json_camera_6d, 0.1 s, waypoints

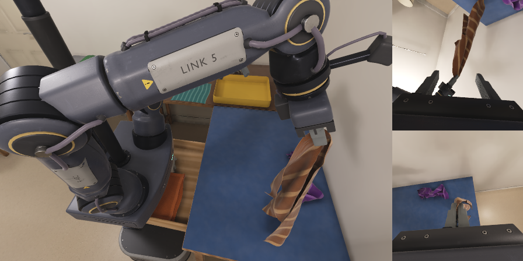R 225 12 340, 54 64 54, -24 74 -63, 2. L 116 -177 574, 27 89 -36, 94 -17 29, 77. Base. Camera 1589, -5 -69 -72
{"right": {"position": [0.225, 0.012, 0.340], "rotation": [0.805, -0.212, -0.554, -0.239, 0.739, -0.630], "gripper": 0.002}, "left": {"position": [0.116, -0.177, 0.574], "rotation": [-0.196, 0.415, 0.888, 0.944, -0.165, 0.285], "gripper": 0.077}, "base": [0.000, 0.000, 0.000]}

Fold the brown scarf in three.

{"right": {"position": [0.224, 0.009, 0.341], "rotation": [0.787, -0.145, -0.600, -0.322, 0.733, -0.599], "gripper": 0.000}, "left": {"position": [0.116, -0.178, 0.574], "rotation": [-0.209, 0.413, 0.886, 0.939, -0.167, 0.300], "gripper": 0.077}, "base": [0.000, 0.000, 0.000]}
